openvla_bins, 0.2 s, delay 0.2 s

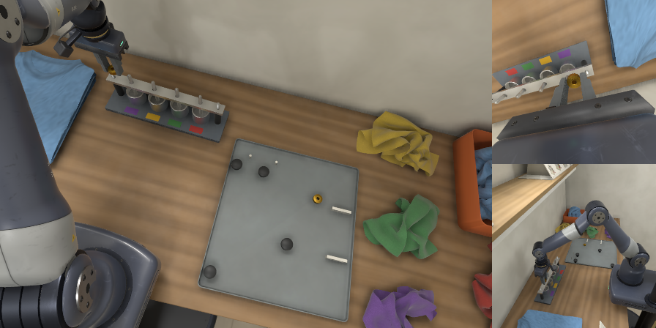R -347 -249 763, -11 38 92, -96 -30 1, 25. Base. Camera 812, 11 -37 -92

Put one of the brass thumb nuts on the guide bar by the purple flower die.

125 126 128 128 127 125 45 128 128 128
